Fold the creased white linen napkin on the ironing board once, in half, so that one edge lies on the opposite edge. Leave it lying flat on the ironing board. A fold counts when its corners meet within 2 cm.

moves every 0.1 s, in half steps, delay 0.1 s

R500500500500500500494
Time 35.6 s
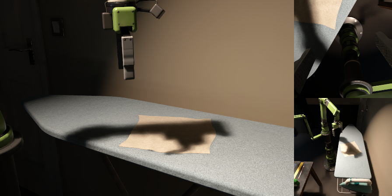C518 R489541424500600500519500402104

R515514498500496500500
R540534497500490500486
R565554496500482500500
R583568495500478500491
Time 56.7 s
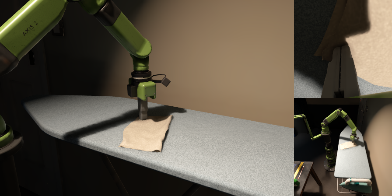C518 R497598480500600500546500411000

R499500510
hold
R499494503
R498476501
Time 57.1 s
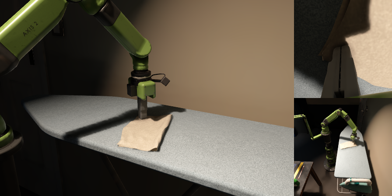C518 R496598481500600500546500411000

R500456500500498500521
R500436496500480500500
R500420488500460500540
R498408469500442500540
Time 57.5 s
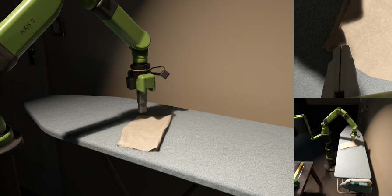C518 R496590481500600500550500413002

R496404446500432500540
R492416423500428500540
R489434411498428501540
R491452410498434501540
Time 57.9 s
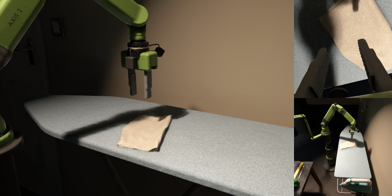C518 R495572472500600501582500442055

R492468423498444501530
R495484452500464500500
hold
hold
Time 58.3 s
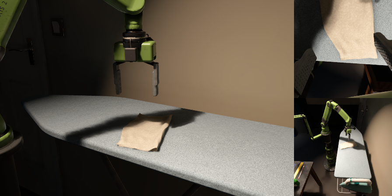C518 R493564457500600501597500477100

R500502500
hold
hold
R500500500
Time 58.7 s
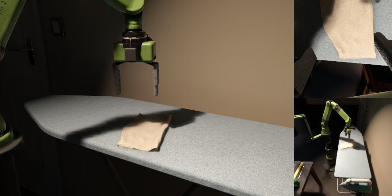C518 R493565457500600500598500478100

hold
hold
hold
hold
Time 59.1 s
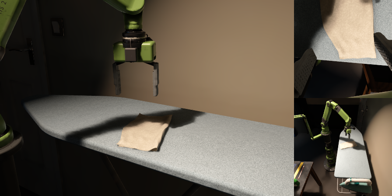C518 R493565457500600500598500478100

done
